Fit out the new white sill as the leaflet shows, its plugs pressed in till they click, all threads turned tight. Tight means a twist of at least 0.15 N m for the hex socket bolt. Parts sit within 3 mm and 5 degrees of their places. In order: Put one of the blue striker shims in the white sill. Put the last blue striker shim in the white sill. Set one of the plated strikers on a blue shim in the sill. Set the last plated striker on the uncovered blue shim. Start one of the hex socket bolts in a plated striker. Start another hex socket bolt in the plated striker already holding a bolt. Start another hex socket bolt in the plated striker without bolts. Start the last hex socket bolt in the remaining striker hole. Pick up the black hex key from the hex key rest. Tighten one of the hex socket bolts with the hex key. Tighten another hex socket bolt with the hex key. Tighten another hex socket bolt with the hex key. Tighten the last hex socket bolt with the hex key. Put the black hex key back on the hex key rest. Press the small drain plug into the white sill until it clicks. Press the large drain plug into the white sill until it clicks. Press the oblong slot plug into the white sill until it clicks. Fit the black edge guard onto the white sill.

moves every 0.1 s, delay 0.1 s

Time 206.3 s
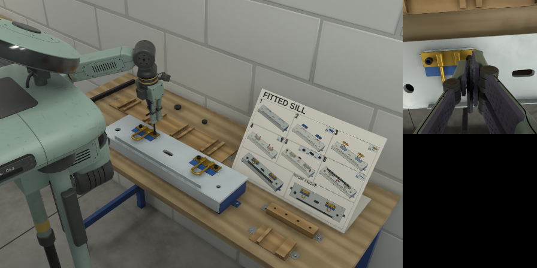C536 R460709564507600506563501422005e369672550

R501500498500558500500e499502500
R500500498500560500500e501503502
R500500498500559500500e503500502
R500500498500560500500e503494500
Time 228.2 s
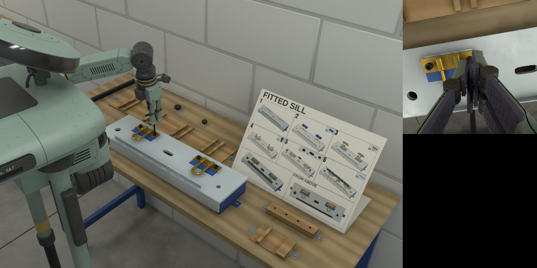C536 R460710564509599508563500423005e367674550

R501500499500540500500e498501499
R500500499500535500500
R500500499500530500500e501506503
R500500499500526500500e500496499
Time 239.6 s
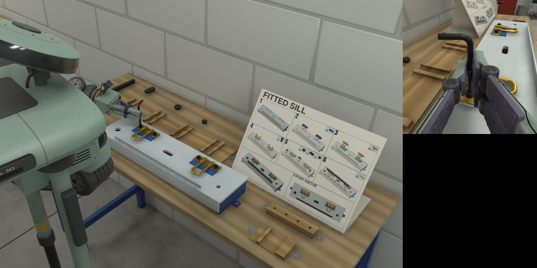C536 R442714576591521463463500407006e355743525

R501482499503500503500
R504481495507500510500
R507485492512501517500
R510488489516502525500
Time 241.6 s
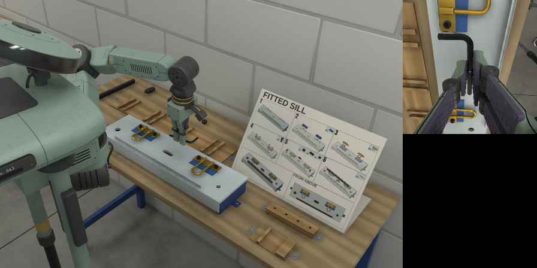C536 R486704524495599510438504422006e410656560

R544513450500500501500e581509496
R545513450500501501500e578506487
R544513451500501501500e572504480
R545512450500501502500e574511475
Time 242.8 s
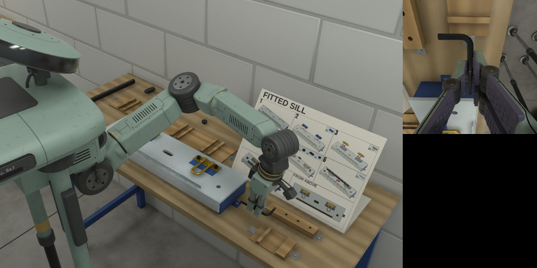C536 R538719464486598513436501424006e492664524

R521525479e516511475
R511527490499500500500e509511489
R505524497
R501514501
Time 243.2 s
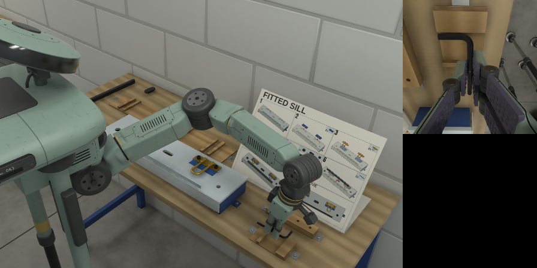C536 R549728451484598514435501424006e500669511

hold
hold
hold
R500506500
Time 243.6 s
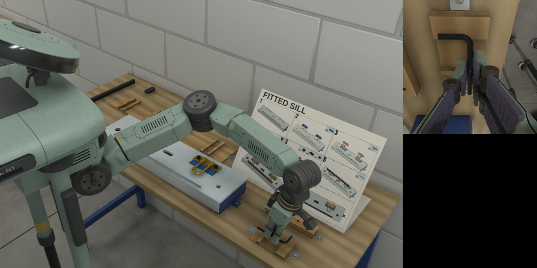C536 R549732451484598514435500424006e500670512

R500512499501500501500
R500515499
R500513499501500501500
hold
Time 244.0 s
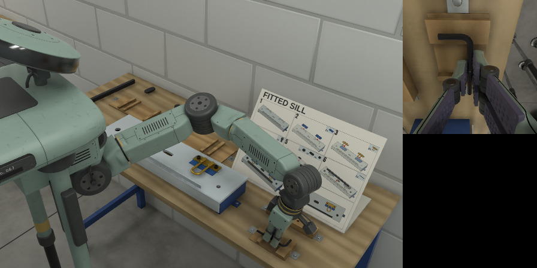C536 R549735451483598514435500424006e501672511

R500502500
hold
hold
R500501500500500500516
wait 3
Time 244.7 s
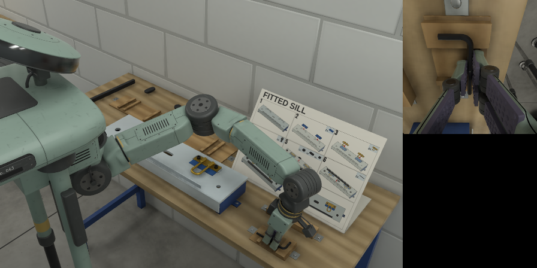C536 R549738451483597515435500424006e501673511

hold
hold
hold
hold
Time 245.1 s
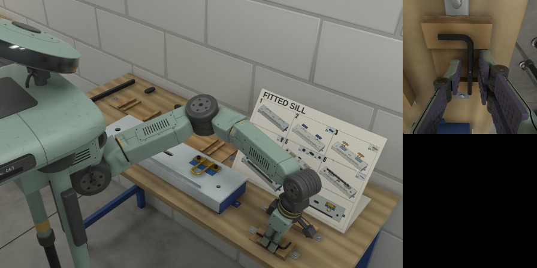C536 R549738451483597515435500424022e501673511

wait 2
R500487500
R500472501500500500518
R498456507500498497500
R494449515501495494500
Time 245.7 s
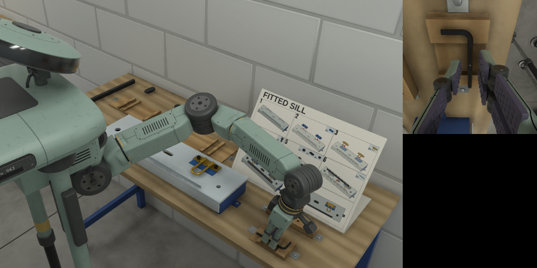C536 R549732451483597515435500424023e501670511

R488455528502491489500
R484467539502487485500e466481545
R481483548501484482500e463499557
R481493550500483480500e459508559
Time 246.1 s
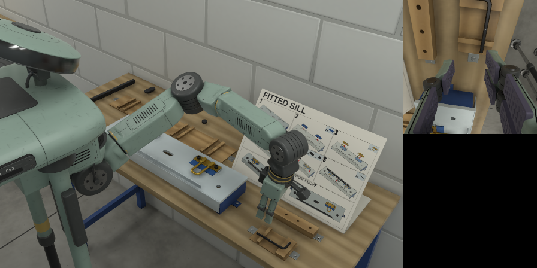C536 R545714461496599515445511417040e490659522

R479497551500483479500e452507557
R479497549499484480500e453516552
R480498551498484481500e449518548
R480499552497483481500e442515543
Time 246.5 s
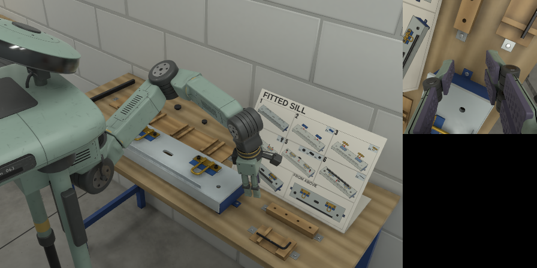C536 R537712482522596517472523407040e472663546

R478499554497483482500e436513537
R478498553497483484500e437515530
R478499555497483486500e437518524
R478500554497483488500
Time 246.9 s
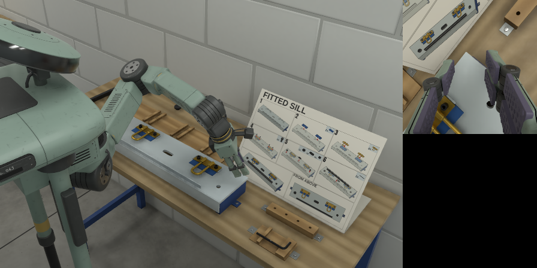C536 R528711505542588520501521402040e446670562

R477500554498482490500e438510511
R477500555499482491500e441507505
R476501556499481493500
R476502555499481494500
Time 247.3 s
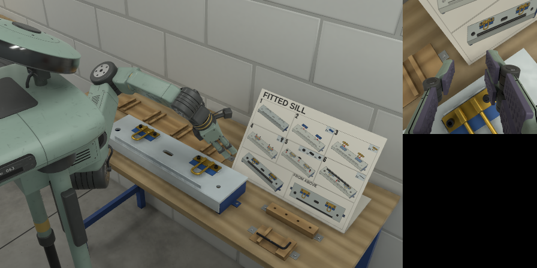C536 R519711527550582529529516406040e420676568

R476502555501481495500
R476501555502482496500
R477501554502482496500
R476502555502481495500
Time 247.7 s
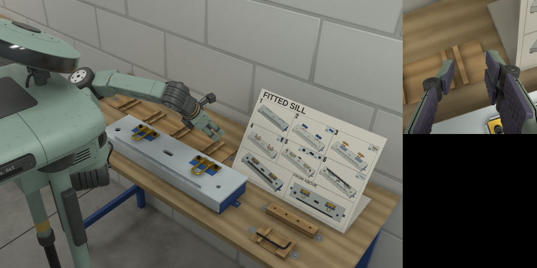C536 R509712550547578542554512416040e402681567

R476505554502482495500
R477509554502484495500
R479519550502489496500
R480528545502493498500
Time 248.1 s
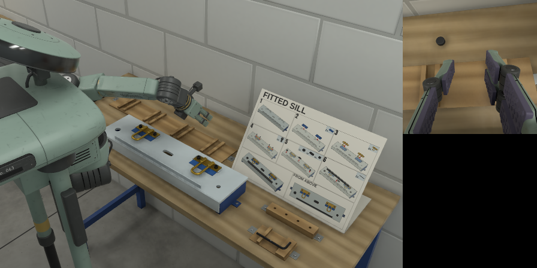C536 R499714573541573554574509433040e389686564

R486527532501497499500
R492520519
R497510508
hold
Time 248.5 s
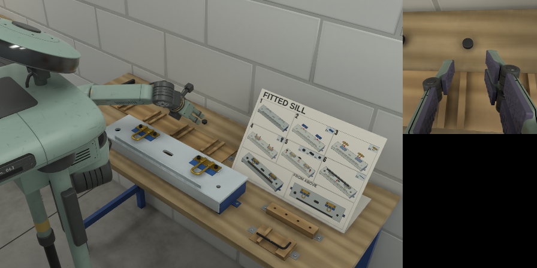C536 R493724588539572558578508438040e380694562

hold
hold
R503501504496500503500
R506503510490500507500
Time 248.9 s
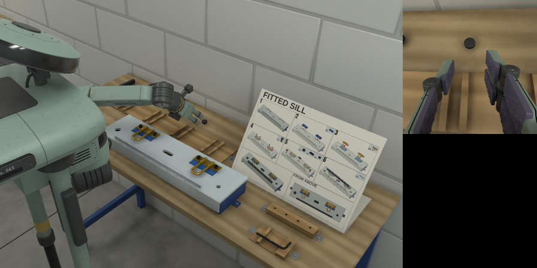C536 R493725589539572558578508438040e380695561

R510505517482500512500
R514507521476500516500
R516506523474500517500
R516506523474500517500
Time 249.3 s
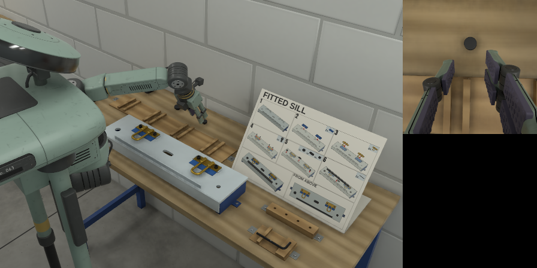C536 R498727596523591535577505436040e392690566

R513506520477500515500
R511507517481500513500
R507512512488499509500
R504519507493499505500
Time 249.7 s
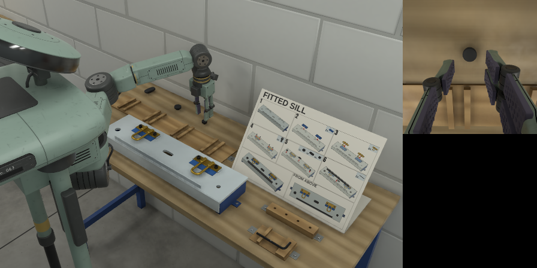C536 R503729603505600506576501434040e416686570

R501520504
R500515502500500500469
R499508501
hold
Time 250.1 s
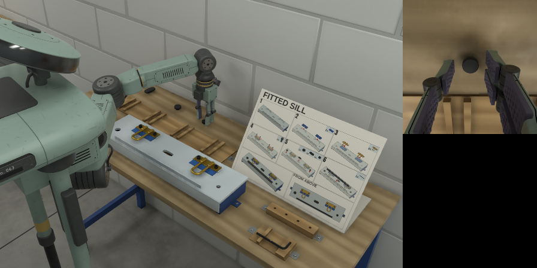C536 R504737605500600500576500435039e421689570

hold
R501500500
hold
hold
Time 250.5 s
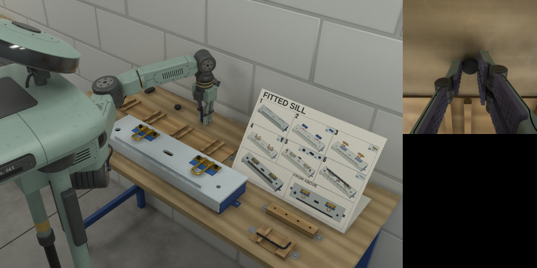C536 R504737605500600500576500435020e421689570

hold
hold
hold
hold
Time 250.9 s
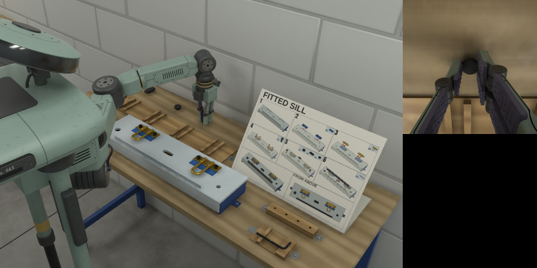C536 R504737605500600500576500435019e421689570

hold
R500489499
R500478496501500499500
R501472487503500496500
R502474475505500493500e481494499
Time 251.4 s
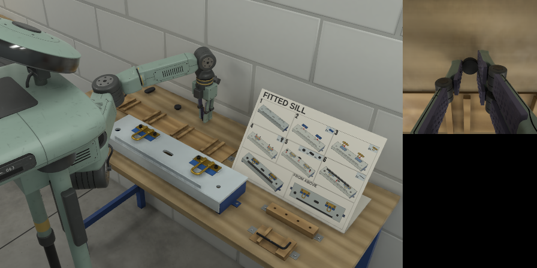C536 R504733604501600501576500435019e421687570

R505479462508500490500
R506484454510500487500
R506486449511500486500
R506486446511500485500
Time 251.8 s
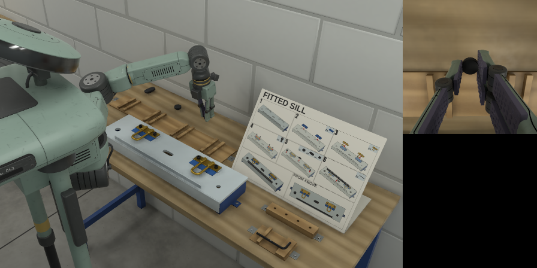C536 R505724590514598513576497435019e410685569

R506487446510500486500
R506487445508500488500e490499498
R507486442506500492500
R507486439504501495500
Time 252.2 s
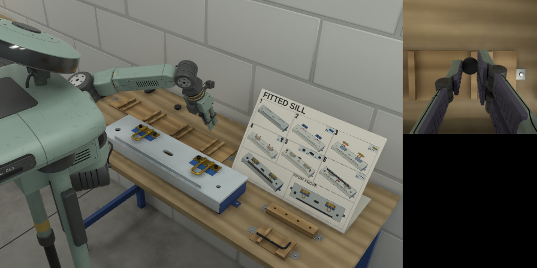C536 R507719571532591526575493434019e401684568

R507488438501501499500
R506489438497500503500
R505489441494500507500
R505490440491500510500
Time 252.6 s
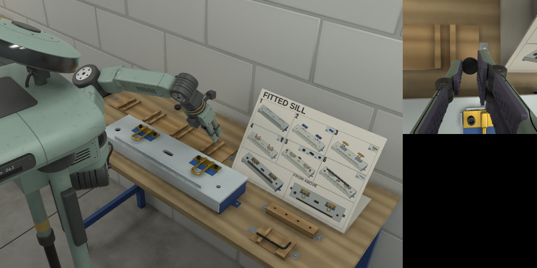C536 R510713543536588530574492434019e410677568

R505490442489500513500
R505491444488500515500
R505492445487500516500
R504492446487500515500
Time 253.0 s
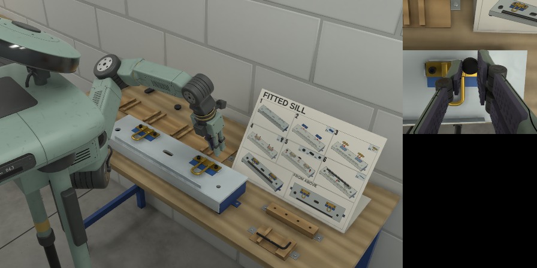C536 R511709518521596517576496435019e430667565

R503493456489500512500e540496488
R503495466492500509500
R502501480495500506500
R501505491497500503500
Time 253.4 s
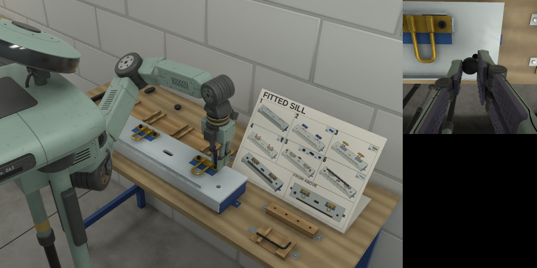C536 R513706499503600502576500435019e447663559

R500505497
hold
hold
hold
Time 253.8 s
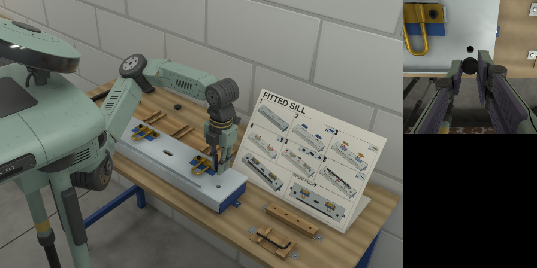C536 R513708497500600500576500435019e450664559

R500513501
R500526501
R500533500
R501532500
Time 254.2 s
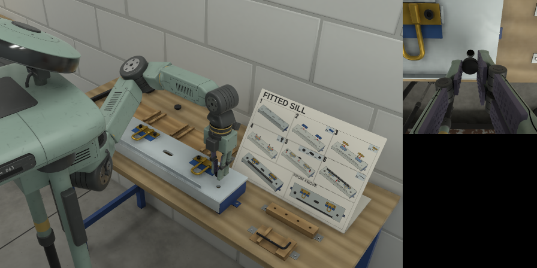C536 R513714497500600500576500435019e450666560

R500526500
R500516500
R500507500
hold
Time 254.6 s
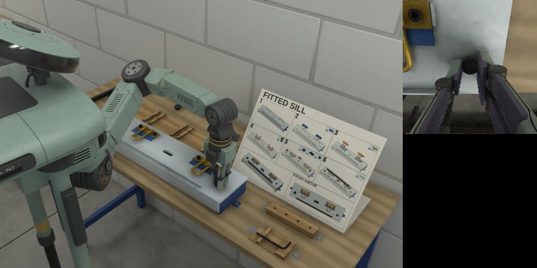C536 R513723497500600500576500435019e450670561

R500503500
hold
R500503500
R500504500
R500506500
R500507500
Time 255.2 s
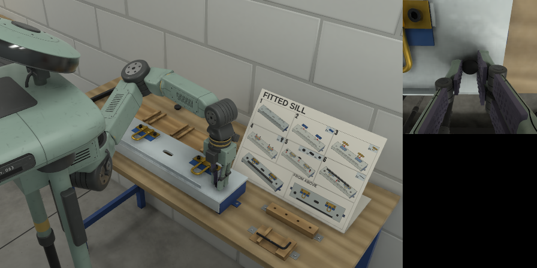C536 R513723497500600500576500435019e450670561

R500507500
hold
hold
R500503501500501500500
R500501500500501500515
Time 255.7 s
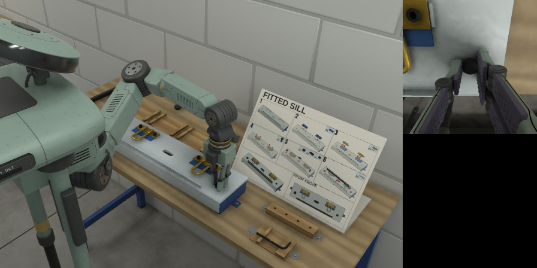C536 R513724497500600500576500435019e450671561

R500501500500500500500
hold
hold
hold
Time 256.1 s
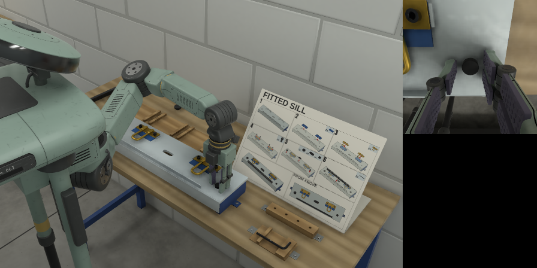C536 R513725497500600500576500435034e450671561

hold
R500488501e500498499
R499476504501499499514e497493498
R495472513503496497500e486488500
R490475524505493495500
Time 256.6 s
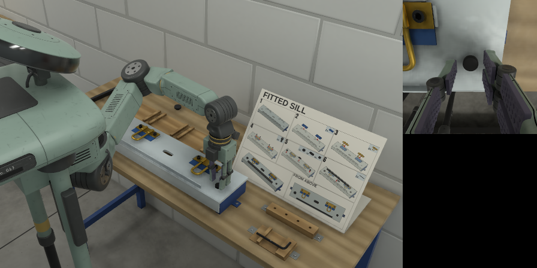C536 R513720498501600501576500435034e449670561

R485485537506490492500
R482493546508487490500
R480498551508485488500
R479498555509484487500
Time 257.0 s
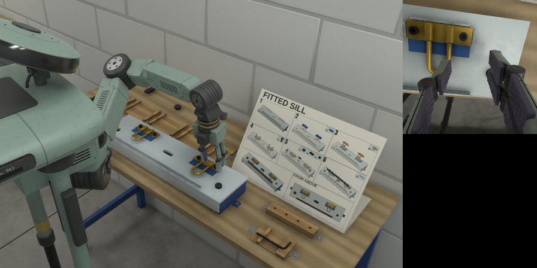C536 R507713511511599510584496446048e433666564

R478498556508485487500e437513503
R478498555508485487500e442517499
R477499557508484488500
R477499558508484489500
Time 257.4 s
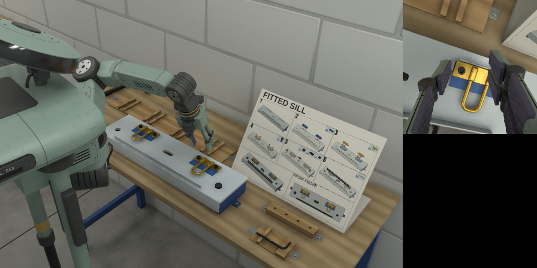C536 R499712534526593525592484465048e407671566

R477499557507484490500
R477500557507484491500
R477501556507485492500
R477501557507484493500
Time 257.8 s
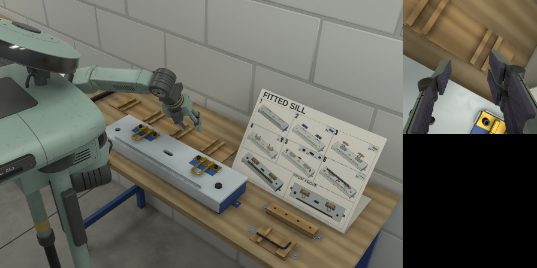C536 R489711558532586540595472484048e386678562

R477501556507484494500
R477502556507484494500
R477502556507485494500
R476503558507485493500
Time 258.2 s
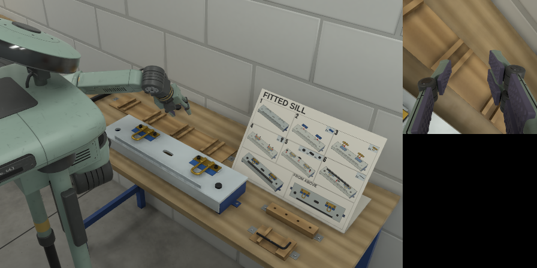C536 R480712582529578555593464502048e374683557

R478512554506488494500
R480521548505492496500
R486524536
R491519522
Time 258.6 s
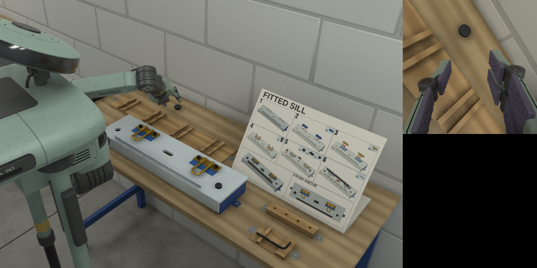C536 R470716604525571565588455515048e367691553

R497510509
R500504503
hold
hold
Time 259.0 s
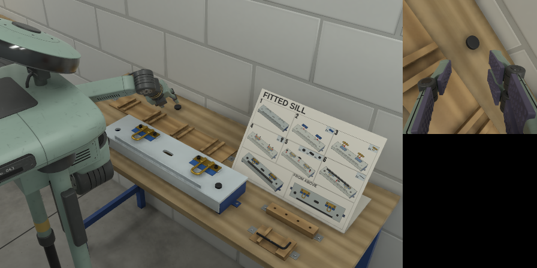C536 R468721610525571566588455515048e365695552

R502502505495499502500
R505505512488499504500
R508508522480500507500
R510511528474500510500
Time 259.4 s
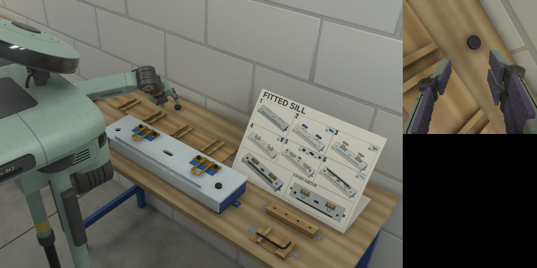C536 R469722612522576561589459519048e369693555

R511511530471500511500
R511510529471500510500
R510509528473500509500
R509510524478500508500
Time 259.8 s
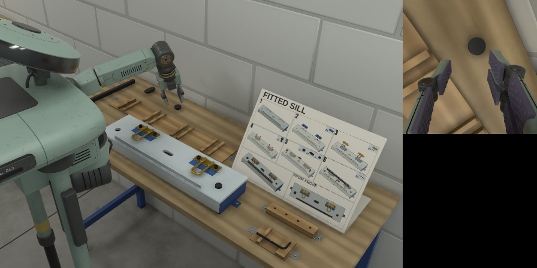C536 R473726623511595531593480530048e391687565

R506515517484500506500
R503521510491500504500
R500521505497499502500
R499517502500499501468
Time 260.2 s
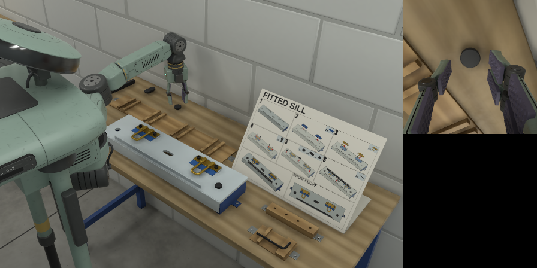C536 R476733631501600500595499532048e412688570

R499510501
hold
hold
hold
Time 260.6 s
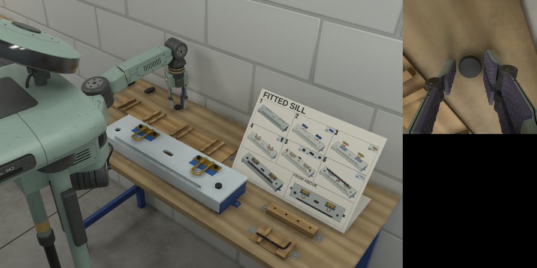C536 R476737632500600500594500533032e412690570

hold
hold
hold
hold
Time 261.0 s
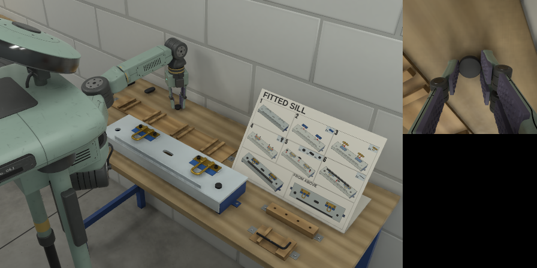C536 R476737632500600500594500533027e412690570

hold
R499487499
R497475496502500500500
R489469488506500499500
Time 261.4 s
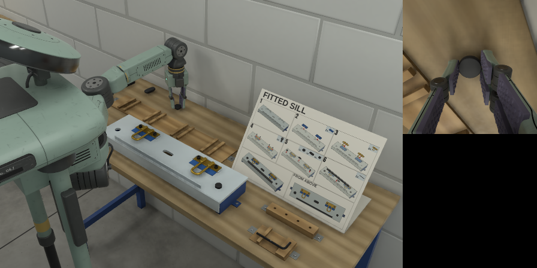C536 R476736632500600500594500533027e412689570

R480472478510500497500
R471476470514500496500e433495482
R465478462516500496500e427499475
R462480457516500496500
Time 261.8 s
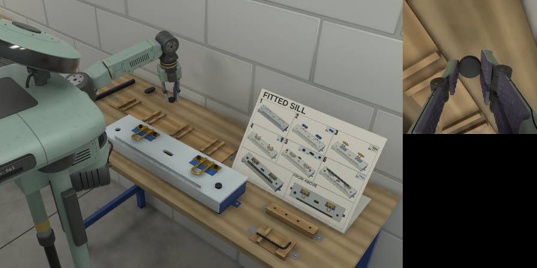C536 R469724624503599514594492533027e394684566

R460481455513500497500
R458482454507500498500
R458482453
R459484453493500501500e464491467
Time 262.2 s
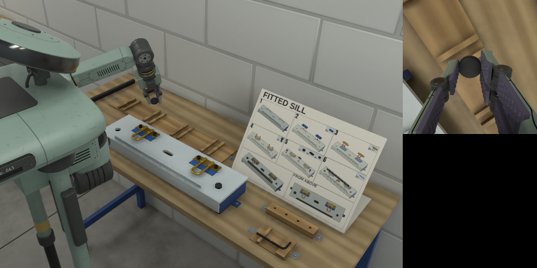C536 R452716606508594534594481530027e367683552

R459485453487500503500e471476465
R459485454483500504500e477464462
R461486455481500505500e482470467
R467488461482500504500e488480475
